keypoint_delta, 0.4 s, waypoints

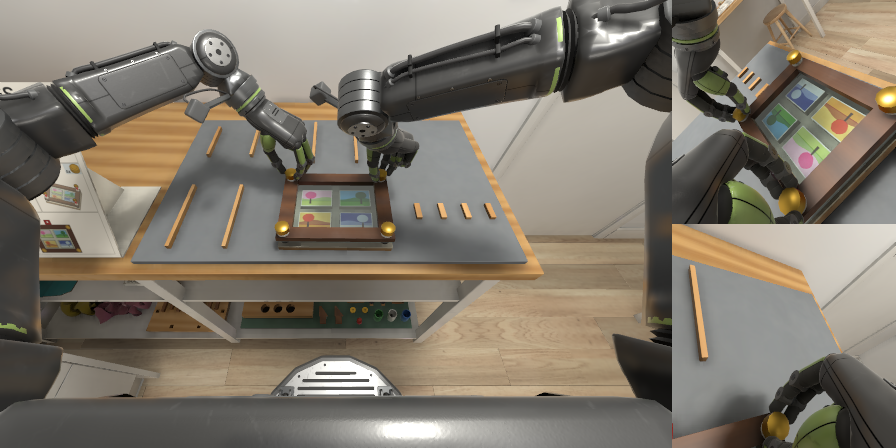R 96 376 407, 0 100 -1, 68 0 73, 18, tips 15 30 124, 24 63 126, 6 63 125, -10 43 56, -22 42 51. L -98 373 411, -1 100 0, -97 -1 22, 18, tips 15 -32 124, 23 -65 125, 5 -64 124, -10 -43 56, -22 -42 51. Base. Head 0 54. Camera 450, 0 81 59, 100 0 0

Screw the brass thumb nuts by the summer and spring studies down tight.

R499500503505499525499499471t501510497i499495498m500497499r500500500l500500500 L499501500526500513477500491t501492498i499506499m500505499r500500500l501501501 B500500500 E501500
